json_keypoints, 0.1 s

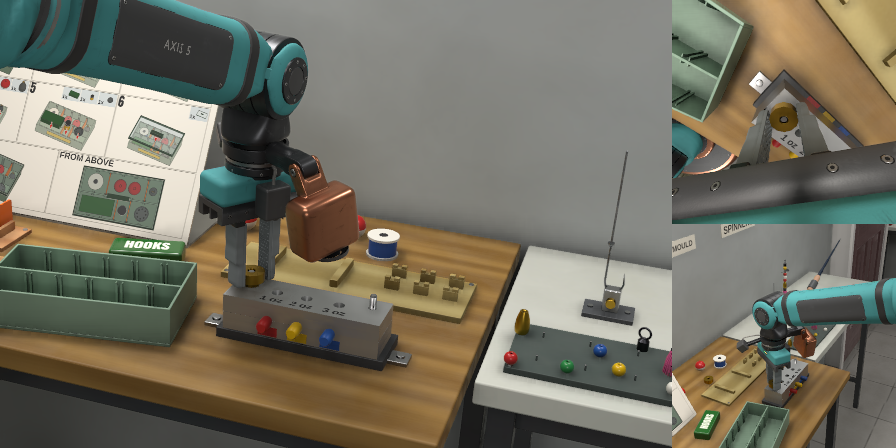R 605 106 69, 0 0 -100, 98 -21 0, 28. Camera -188 -631 581, 73 57 -39, 64 -77 6
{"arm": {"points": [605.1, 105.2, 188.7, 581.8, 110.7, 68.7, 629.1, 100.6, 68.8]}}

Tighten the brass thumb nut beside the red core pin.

{"arm": {"points": [606.0, 105.7, 188.6, 588.6, 117.5, 68.6, 624.2, 94.4, 68.6]}}
